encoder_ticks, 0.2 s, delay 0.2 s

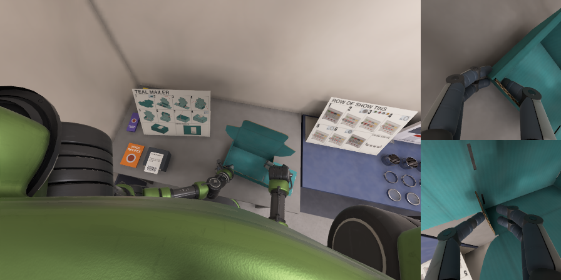R joints 3 -23 99 -30 -61 -57, 392 -253 75, 50 19 -84, 17 93 32, 20, tips 0 -19 145, 12 18 147, -12 18 147. L joints -62 -18 83 -65 -28 -134, 329 -3 38, 49 13 -86, 53 -83 18, 0, tips 0 10 141, 12 -6 144, -12 -8 142. Torso joints 821. Base. Camera 85 14 1002, 37 9 -92, 24 -97 0
2080,1789,3178,1708,1353,1395,20,0,-19,145,12,18,147,-12,18,147,1342,1848,2993,1306,1729,520,0,0,10,141,12,-6,144,-12,-8,142,821,0,0,2048

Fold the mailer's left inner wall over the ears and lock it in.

2053,1806,3250,1885,1250,1300,20,0,-19,145,12,18,147,-12,18,147,1344,1853,2976,1288,1734,536,0,0,-12,130,12,13,135,-12,6,137,820,0,0,2048
